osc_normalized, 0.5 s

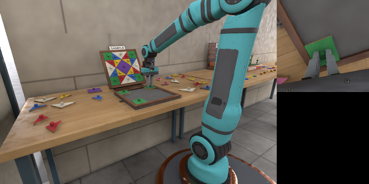R 521 -64 34, 1 0 -100, 32 95 0, 15. Camera -183 603 286, 75 -60 -29, -63 -77 -4

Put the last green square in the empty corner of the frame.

[0.000, 0.002, 0.080, 0.000, 0.000, 0.000, 0.55]
